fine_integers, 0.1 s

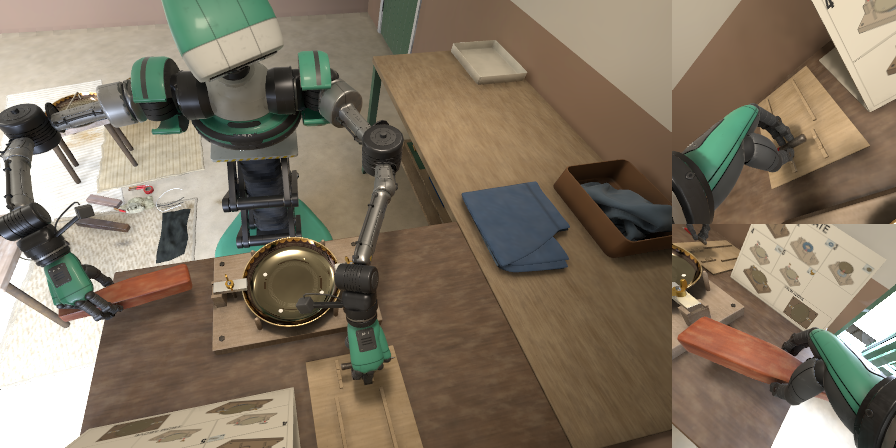R 574 -288 85, -8 24 -97, 95 31 0, 42, tips 15 19 124, 23 76 125, 6 75 126, -10 43 56, -22 41 51. L 763 230 41, -4 2 -100, -99 -11 4, 8, tips 15 -35 124, 24 -57 125, 6 -58 125, -10 -42 57, -22 -41 51. Base. Camera 955 142 796, -60 9 -80, 12 99 2
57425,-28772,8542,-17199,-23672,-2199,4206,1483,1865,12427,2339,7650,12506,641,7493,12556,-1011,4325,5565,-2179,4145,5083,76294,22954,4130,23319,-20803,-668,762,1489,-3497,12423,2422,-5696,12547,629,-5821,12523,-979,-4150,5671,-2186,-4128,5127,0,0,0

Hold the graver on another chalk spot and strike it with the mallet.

57435,-28746,8625,-17177,-23641,-2236,2753,1890,5247,11331,2208,5861,12112,607,5884,12060,-1022,4355,5546,-2120,4103,5172,76309,22922,4136,23310,-20795,-683,0,1686,-4973,11940,2252,-4912,12271,581,-5141,12233,-979,-4250,5571,-2157,-4148,5101,6,-14,-4
